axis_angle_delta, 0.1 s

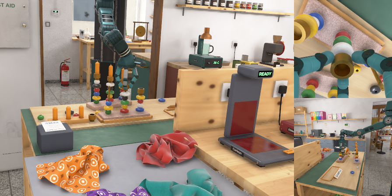R 593 228 178, 0 -1 -100, 57 -82 1, 33, tips 0 -24 152, 21 12 152, -22 13 152. Base. Camera 2102 446 525, -96 -7 -26, -9 99 6

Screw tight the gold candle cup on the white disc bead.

position: -0.1 0.0 0.1; rotation: 0.00 0.00 1.00 5.0; gripper: 2.8; thumb: 0.0 -0.1 0.0; index: -0.4 -0.2 0.0; middle: 0.3 -0.2 0.0
base: 0.0 0.0 0.0
